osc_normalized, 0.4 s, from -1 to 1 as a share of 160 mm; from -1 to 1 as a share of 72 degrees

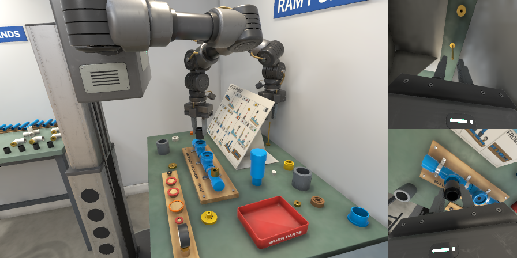R 312 53 138, 0 0 -100, 78 -63 0, 35. L 649 120 145, 0 0 -100, 100 10 0, 26. Base. Camera 216 -767 491, 8 92 -38, 99 -11 -6

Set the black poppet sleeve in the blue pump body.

[-0.001, -0.002, -0.103, 0.000, 0.000, 0.000, 0.41, 0.000, 0.000, 0.000, 0.000, 0.000, 0.000, 0.53, 0.000, 0.000, 0.000]
